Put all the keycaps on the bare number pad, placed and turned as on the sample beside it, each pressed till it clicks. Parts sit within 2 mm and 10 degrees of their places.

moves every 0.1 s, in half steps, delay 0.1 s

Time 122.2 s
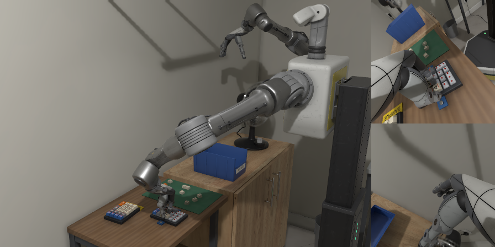C518 R560569748500600500420500560103t509490633i525612635m507613635r489613631e649556777 L483705600500600500447500415010t515470634i517434635m507453575r489456566e510599529

L496476490491500505500t500499500i500498500m500500502r500500503
L489486479481500512500i500503500m500500502
L490498480485500509500i500504500
L495504489
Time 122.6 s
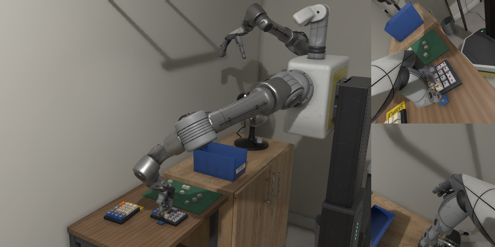C518 R560569748500600500420500560103t509490633i525612635m507613635r489613631e650556777 L482701598496600494447493415013t515469634i516427635m507454579r489457571e510594528

L500510496498500501500
L501514497i500501500
L502510499
hold
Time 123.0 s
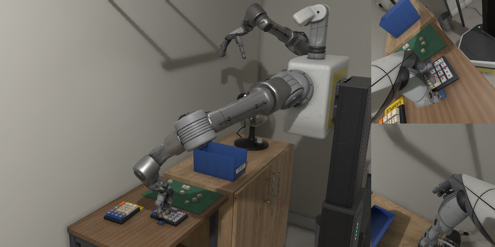C518 R560569748500600500420500560103t509490633i525612635m507613635r489613631e650556777 L481703596495599491447490416011t515469634i516430635m507453580r489456571e509595528

hold
hold
L502496496
L502484499e497486499
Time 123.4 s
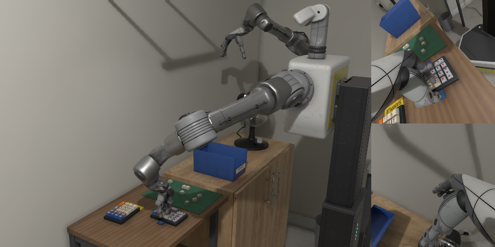C518 R560569748500600500420500560103t509490633i525612635m507613635r489613631e649556777 L481703597495599491447490416011t515469634i516431635m507453580r489456571e509595528

L500476519501498502500e491486508
L501476547503496501500
L501484582503492498500
L499492609505490497500
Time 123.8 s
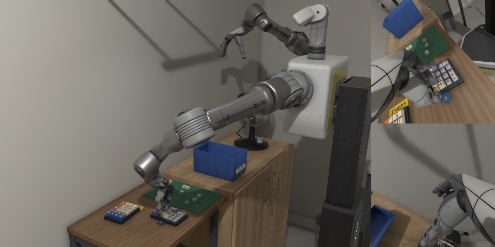C518 R560568748500600500420500560103t509490633i525612635m507613635r489613631e649556777 L481699601495600492449490415011t515469634i516430636m507453580r489456571e508593529

L498498623505488497500
L500498625506488499500e471534572
L500498622506490499500e474530575
L501498619506490499500e477530577
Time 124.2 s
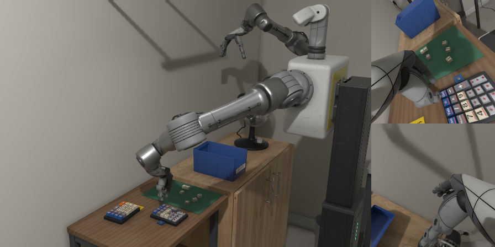C518 R560569748500600500420500560103t509490633i525612635m507613635r489613631e649556777 L480699626498600495456494410011t515469634i516430636m507453580r489456571e502600543

L500508615506488499500
L500520603507490500500
L501530577506492501500
L502532546
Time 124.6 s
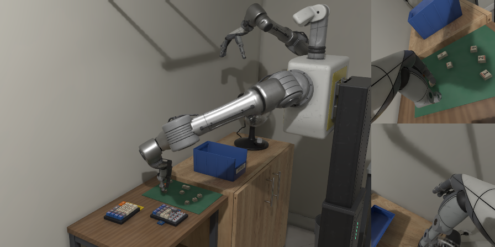C518 R560569748500600500420500560103t509490633i525612635m507613635r489613631e650556777 L480701651500600498463499407011t515469634i516430636m507453580r489456571e498608559

L503520520503498501500
hold
hold
hold
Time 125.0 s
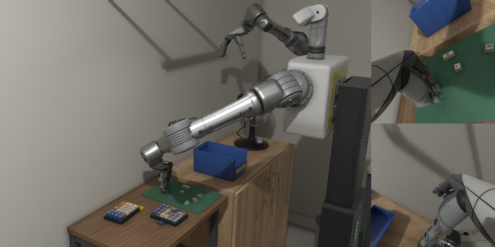C518 R560569748500600500420500560103t509490633i525612635m507613635r489613631e650556777 L480706658501600500465500406011t515469634i516430636m507453580r489456571e499612565

hold
hold
L499506506
L498514513
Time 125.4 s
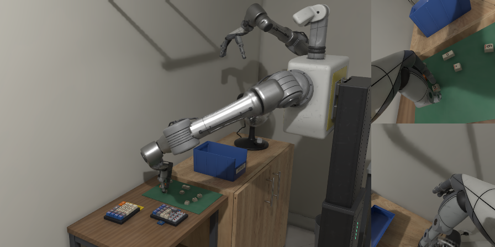C518 R560569748500600500420500560103t509490633i525612635m507613635r489613631e650556777 L480706658500600500465500406011t515469634i516430636m507453580r489456571e499612565

L500514512
L499512506t500498500i500502500
L502506503t501495500i501505500
L503502501i501506500
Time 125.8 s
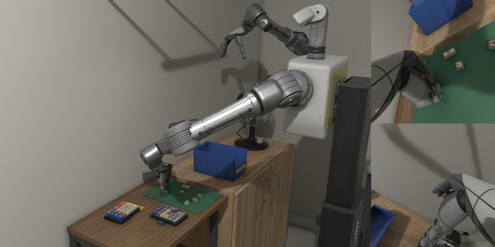C518 R560569748500600500420500560103t509490633i525612635m507613635r489613631e650556777 L479709660500600500465500406011t515469634i516430636m507453580r489456571e499615568

Lt501496500i501506500
Lt500496500i500506500
Lt500499499i500503499
Lt500495499i500505498m500500498r500500498
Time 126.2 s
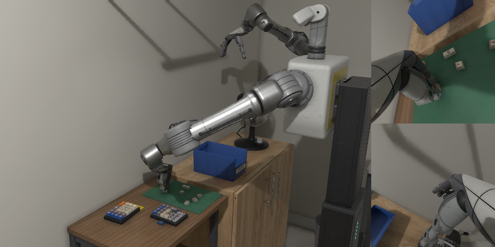C518 R560569748500600500420500560103t509490633i525612635m507613635r489613631e650556777 L479709661500600500465500406004t516465634i517435636m507453580r489456571e500615569

L501498497i501505498m500500496r500500497
L501484497t501493499i501506499r500500497
L501472494500498500500m500500497r500500497
L504472479500486500500m500500497r500500497
